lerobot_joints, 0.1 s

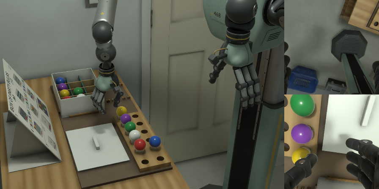R joints 87 44 -112 102 -67 -6 147, 493 -246 139, 0 0 -100, 100 -2 0, 45, tips 0 -32 145, 23 31 147, 0 31 147, -23 31 146. L joints 151 55 -129 130 -81 32 -115, 396 296 447, 0 0 -100, 0 -100 0, 126, tips 0 76 145, 23 -74 147, 0 -74 147, -23 -74 147. Torso joints 871. Base. Camera 1145 987 1014, -47 -72 -51, -84 55 0
{"right_j1.pos": 87.4, "right_j2.pos": 44.4, "right_j3.pos": -111.7, "right_j4.pos": 101.7, "right_j5.pos": -66.9, "right_j6.pos": -6.4, "right_j7.pos": 147.3, "right_grip.pos": 36, "right_thumb_x.pos": 0.0, "right_thumb_y.pos": -31.8, "right_thumb_z.pos": 145.3, "right_index_x.pos": 23.0, "right_index_y.pos": 30.6, "right_index_z.pos": 146.5, "right_middle_x.pos": 0.0, "right_middle_y.pos": 30.7, "right_middle_z.pos": 146.9, "right_ring_x.pos": -23.0, "right_ring_y.pos": 31.0, "right_ring_z.pos": 146.4, "left_j1.pos": 150.9, "left_j2.pos": 55.4, "left_j3.pos": -129.5, "left_j4.pos": 129.8, "left_j5.pos": -81.4, "left_j6.pos": 32.4, "left_j7.pos": -114.7, "left_grip.pos": 100, "left_thumb_x.pos": 0.0, "left_thumb_y.pos": 75.7, "left_thumb_z.pos": 144.9, "left_index_x.pos": 23.0, "left_index_y.pos": -74.0, "left_index_z.pos": 146.6, "left_middle_x.pos": 0.0, "left_middle_y.pos": -74.0, "left_middle_z.pos": 146.6, "left_ring_x.pos": -23.0, "left_ring_y.pos": -74.0, "left_ring_z.pos": 146.6, "t1.pos": 871.3, "forward.pos": 0.0, "left.pos": 0.0, "turn_left.pos": 0.0}

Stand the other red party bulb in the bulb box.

{"right_j1.pos": 87.4, "right_j2.pos": 37.4, "right_j3.pos": -111.7, "right_j4.pos": 102.1, "right_j5.pos": -67.4, "right_j6.pos": -6.6, "right_j7.pos": 148.7, "right_grip.pos": 36, "right_thumb_x.pos": 0.0, "right_thumb_y.pos": -32.1, "right_thumb_z.pos": 145.3, "right_index_x.pos": 23.0, "right_index_y.pos": 30.6, "right_index_z.pos": 146.3, "right_middle_x.pos": 0.0, "right_middle_y.pos": 30.9, "right_middle_z.pos": 146.8, "right_ring_x.pos": -23.0, "right_ring_y.pos": 31.2, "right_ring_z.pos": 146.3, "left_j1.pos": 151.0, "left_j2.pos": 55.4, "left_j3.pos": -129.5, "left_j4.pos": 129.7, "left_j5.pos": -81.5, "left_j6.pos": 32.6, "left_j7.pos": -114.9, "left_grip.pos": 100, "left_thumb_x.pos": 0.0, "left_thumb_y.pos": 75.7, "left_thumb_z.pos": 144.9, "left_index_x.pos": 23.0, "left_index_y.pos": -74.0, "left_index_z.pos": 146.6, "left_middle_x.pos": 0.0, "left_middle_y.pos": -74.0, "left_middle_z.pos": 146.6, "left_ring_x.pos": -23.0, "left_ring_y.pos": -74.0, "left_ring_z.pos": 146.6, "t1.pos": 870.0, "forward.pos": 0.0, "left.pos": 0.0, "turn_left.pos": 0.0}
